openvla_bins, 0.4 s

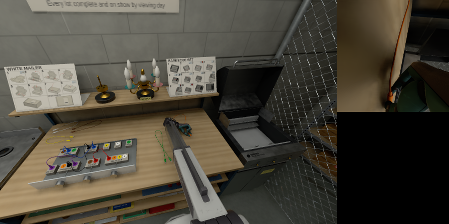R 190 199 1075, 62 78 -10, 69 -48 54, 1, tips 12 33 122, 16 62 122, 6 36 87, -9 31 78, -18 32 70. Base. Camera 825, 0 -79 -61

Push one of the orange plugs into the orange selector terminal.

128 128 128 128 128 128 0 128 131 128 127 129 129 128 128 128 128 128 128 128 128 128 128 128 128
